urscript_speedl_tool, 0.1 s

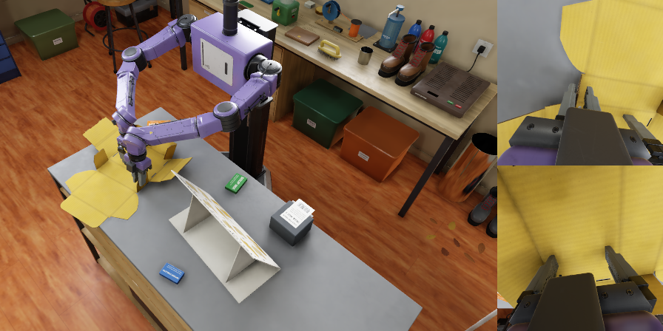R -430 1230 1127, 0 100 0, -51 0 -86, 92. L -365 1188 948, -8 99 -13, -85 0 52, 20. Base. Camera 2065, 4 75 66, 100 -6 0

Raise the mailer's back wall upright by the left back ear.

speedl(in_tool([0.000, 0.000, 0.000, 0.00, 0.00, 0.00]), a=5) # right
rq_move(5) # right
speedl(in_tool([0.000, 0.000, 0.000, -0.03, 0.02, 0.00]), a=5) # left
rq_move(204) # left
set_base([0.000, 0.000, 0.00])
